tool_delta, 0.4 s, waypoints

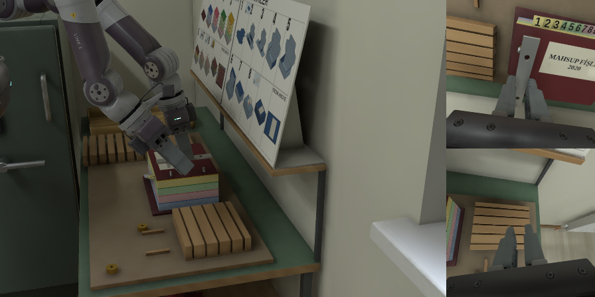R -87 435 997, 66 75 -2, 35 -34 -87, 16. L -96 478 1172, 20 98 6, -24 -1 97, 19. Base. Camera 1391, -1 37 93, 100 2 0

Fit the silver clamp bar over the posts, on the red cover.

R500500500 L499493506501499500481 B500500500
